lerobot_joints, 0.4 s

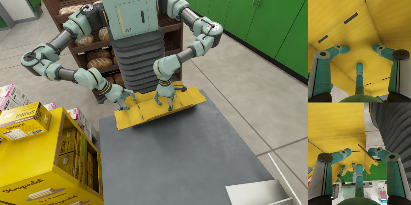R joints 71 55 -89 116 -107 66 71, 414 -155 51, -2 50 -87, -83 47 29, 46, tips 0 -31 147, 28 16 147, -27 15 147. L joints 77 18 -96 96 -134 97 51, 471 38 15, 2 0 -100, 100 1 2, 58, tips 0 42 145, 30 -18 144, -29 -17 144. Torso joints 362. Base. Camera 1012 -132 640, -67 13 -73, 29 95 -10
{"right_j1.pos": 70.7, "right_j2.pos": 55.0, "right_j3.pos": -89.5, "right_j4.pos": 115.6, "right_j5.pos": -107.1, "right_j6.pos": 65.5, "right_j7.pos": 70.6, "right_grip.pos": 32, "right_thumb_x.pos": 0.0, "right_thumb_y.pos": -30.6, "right_thumb_z.pos": 146.7, "right_index_x.pos": 27.6, "right_index_y.pos": 15.6, "right_index_z.pos": 146.8, "right_middle_x.pos": -26.7, "right_middle_y.pos": 15.0, "right_middle_z.pos": 146.7, "left_j1.pos": 76.8, "left_j2.pos": 18.4, "left_j3.pos": -96.1, "left_j4.pos": 95.9, "left_j5.pos": -134.2, "left_j6.pos": 97.2, "left_j7.pos": 50.6, "left_grip.pos": 41, "left_thumb_x.pos": 0.0, "left_thumb_y.pos": 41.9, "left_thumb_z.pos": 145.5, "left_index_x.pos": 30.2, "left_index_y.pos": -18.0, "left_index_z.pos": 144.0, "left_middle_x.pos": -29.1, "left_middle_y.pos": -16.7, "left_middle_z.pos": 144.1, "t1.pos": 361.8, "forward.pos": 0.0, "left.pos": 0.0, "turn_left.pos": 0.0}

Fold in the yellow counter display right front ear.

{"right_j1.pos": 73.4, "right_j2.pos": 48.7, "right_j3.pos": -88.2, "right_j4.pos": 111.5, "right_j5.pos": -106.6, "right_j6.pos": 68.5, "right_j7.pos": 72.8, "right_grip.pos": 31, "right_thumb_x.pos": 0.0, "right_thumb_y.pos": -31.2, "right_thumb_z.pos": 146.7, "right_index_x.pos": 25.7, "right_index_y.pos": 14.7, "right_index_z.pos": 146.8, "right_middle_x.pos": -26.7, "right_middle_y.pos": 14.9, "right_middle_z.pos": 146.7, "left_j1.pos": 75.6, "left_j2.pos": 18.3, "left_j3.pos": -96.5, "left_j4.pos": 95.0, "left_j5.pos": -134.2, "left_j6.pos": 96.4, "left_j7.pos": 50.1, "left_grip.pos": 52, "left_thumb_x.pos": 0.0, "left_thumb_y.pos": 44.9, "left_thumb_z.pos": 146.4, "left_index_x.pos": 38.6, "left_index_y.pos": -22.1, "left_index_z.pos": 146.9, "left_middle_x.pos": -38.4, "left_middle_y.pos": -22.1, "left_middle_z.pos": 146.8, "t1.pos": 361.4, "forward.pos": 0.0, "left.pos": 0.0, "turn_left.pos": 0.0}
